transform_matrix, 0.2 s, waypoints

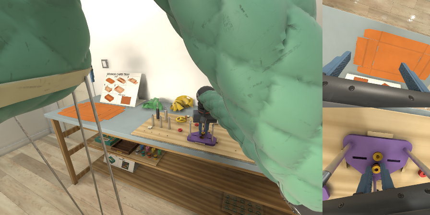R 640 -275 45, 16 5 -99, -31 95 0, 19. L 643 506 288, 0 0 -100, 0 100 0, 110. Base. Camera -77 -389 458, 84 41 -36, 42 -91 -5
right matrix: -0.938 -0.307 0.159 0.640 -0.302 0.952 0.054 -0.275 -0.168 0.002 -0.986 0.045; gripper: 0.019
left matrix: -1.000 0.001 -0.002 0.643 0.001 1.000 -0.002 0.506 0.002 -0.002 -1.000 0.288; gripper: 0.110
base: 0.000 0.000 0.000

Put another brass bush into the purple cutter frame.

right matrix: -0.937 -0.308 0.164 0.643 -0.303 0.952 0.055 -0.274 -0.173 0.002 -0.985 0.039; gripper: 0.000
left matrix: -1.000 0.000 -0.001 0.643 0.000 1.000 -0.001 0.505 0.001 -0.001 -1.000 0.288
base: 0.000 0.001 0.000
